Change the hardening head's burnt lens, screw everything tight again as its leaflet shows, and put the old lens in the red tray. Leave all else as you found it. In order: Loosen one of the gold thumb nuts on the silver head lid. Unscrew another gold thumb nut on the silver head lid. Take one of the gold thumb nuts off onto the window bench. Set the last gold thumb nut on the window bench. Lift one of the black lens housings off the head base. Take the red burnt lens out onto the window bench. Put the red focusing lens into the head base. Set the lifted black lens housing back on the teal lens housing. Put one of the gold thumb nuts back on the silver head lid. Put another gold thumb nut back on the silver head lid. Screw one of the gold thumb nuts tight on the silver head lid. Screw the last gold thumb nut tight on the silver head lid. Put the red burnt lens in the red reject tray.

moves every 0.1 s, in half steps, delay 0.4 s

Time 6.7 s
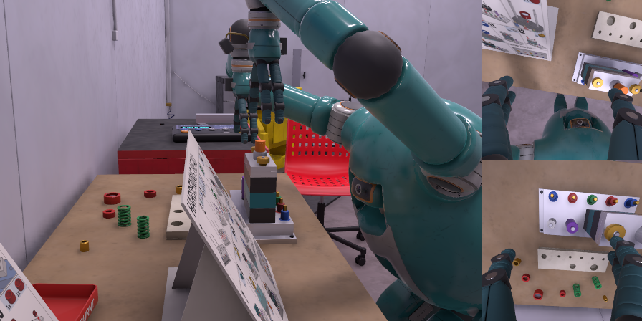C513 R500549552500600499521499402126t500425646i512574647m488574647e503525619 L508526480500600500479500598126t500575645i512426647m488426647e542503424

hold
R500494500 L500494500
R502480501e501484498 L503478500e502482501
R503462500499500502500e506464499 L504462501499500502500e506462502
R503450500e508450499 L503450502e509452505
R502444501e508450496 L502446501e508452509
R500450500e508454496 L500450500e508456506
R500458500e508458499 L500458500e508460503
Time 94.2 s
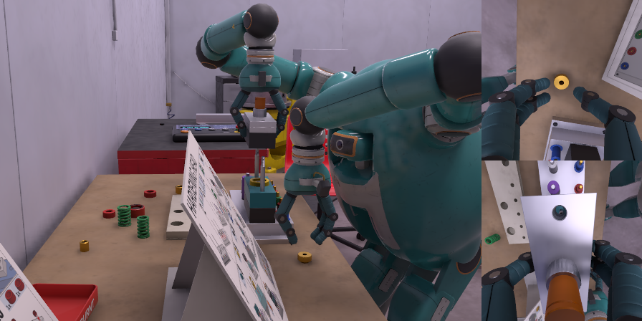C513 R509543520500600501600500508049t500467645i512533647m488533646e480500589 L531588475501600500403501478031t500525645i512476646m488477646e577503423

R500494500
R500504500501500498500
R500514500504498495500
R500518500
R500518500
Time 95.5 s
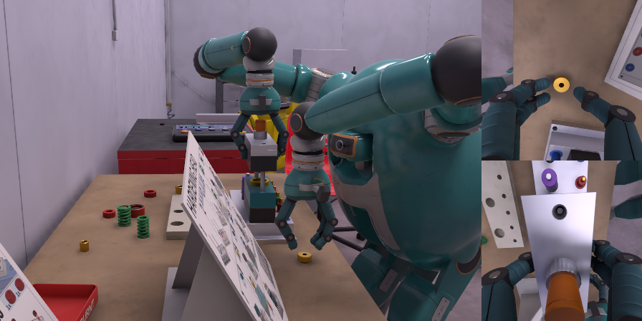C513 R509556519502600502600498508049t500467645i512533647m488533646e479508587 L531589475501600500403501478031t500525645i512476646m488477646e576504423

R500504500e500502500
R502502501t500531489i500473492m500473493e501498498
Rt500511498i500490499m500491499
Rt500499500i500501500m500501500
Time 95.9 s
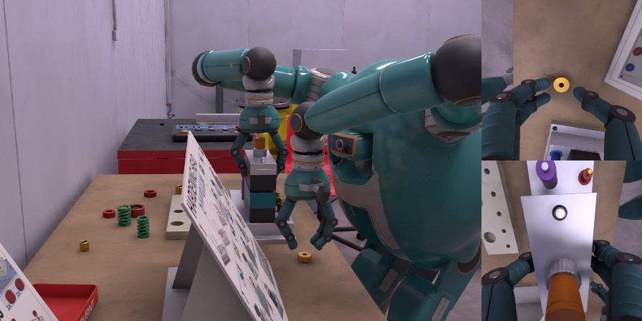C513 R509565519502600502600498508049t500467645i512533647m488533646e478513587 L531589475501600500403501478031t500525645i512476646m488477646e576504423

Rt500498500i500502500m500502500
R500500500t500498500i500503500m500503500
R500486500t500497500i500504500m500504500
R500466500t500494500i500506500m500506500
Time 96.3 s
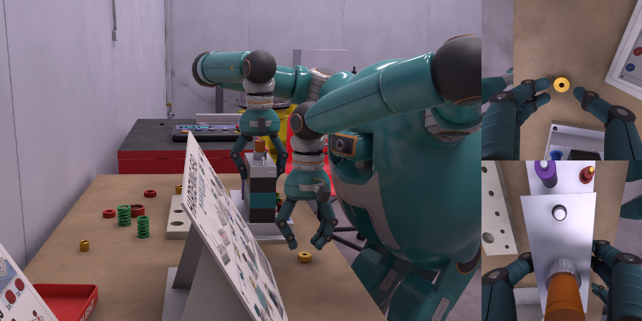C513 R509566519502600501600498508050t500466645i512533647m488533647e478513587 L531589475501600500403501478031t500525645i512476646m488477646e576504423

R500442500
R500424500m500503500
R500414500i500501500
R498418503t500505500i500496500m500496500
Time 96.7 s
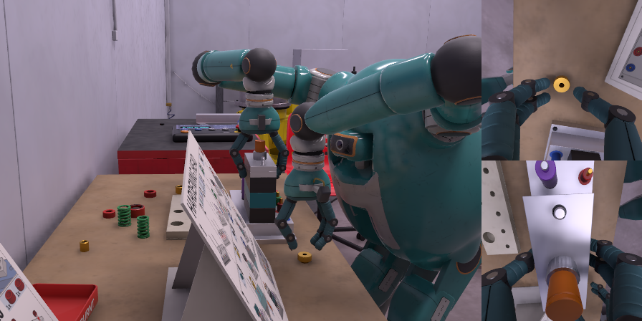C513 R510564519502600502600498509058t500462645i512537647m488537647e478512587 L531589475501600500403501478031t500525645i512476646m488477646e576504423

R489440520500502500500t500512500i500488500m500488500
R483464540t500512500m500488500e498480542
R473494566502504501500t500512500i500488500m500488500e494494569
R464516584502506501500t500505499i500496499m500496499e491512592
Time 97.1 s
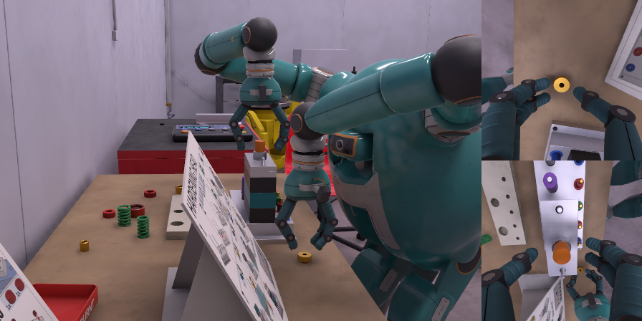C513 R510547519502600501600498508066t500458645i512541647m488541647e479505587 L531589475501600500403501478031t500525645i512476646m488477646e576504423

R461532591500504500500t500517495i500486496m500487496e493522602
R461540591500504500500t500502500i500497500m500498500
R463546588500506500500t500514496i500488497m500489497
R464552587502506501500t500495503i500503502m500502502
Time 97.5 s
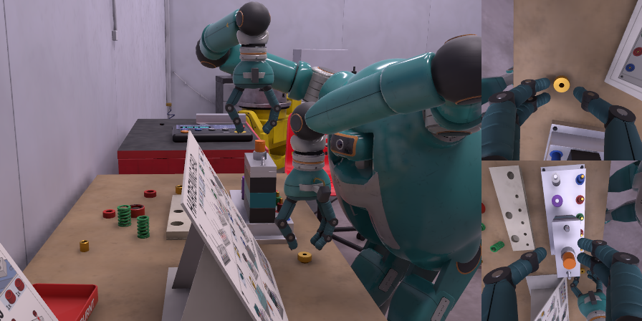C513 R505542530501600501600499506040t500472645i512528647m488528647e479500596 L531589475501600500403501478031t500525645i512476646m488477646e576504423

R463552585502506501500t500495502i500503501
R464554584500506500500
R466554585500504500500e546510600
R465554582499504502500e551502587
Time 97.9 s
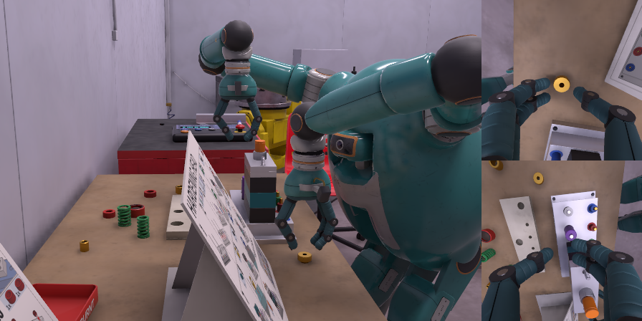C513 R496551550502600501600498502020t500482643i512519645m488520645e479506619 L531589475501600500403501478031t500525645i512476646m488477646e576504423

R470560573500506503500
R475568560502506501500 L500500500
R483578540500504500500
R489576520499504502500
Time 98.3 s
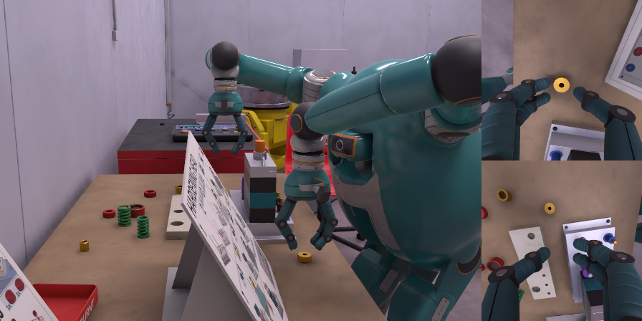C513 R488563569501600500600499498031t500475645i512524646m488523647e487511641 L531589475501600500403501478031t500525645i512476646m488477646e576504423

R497562508
R499540502500502500500
R500520500
hold
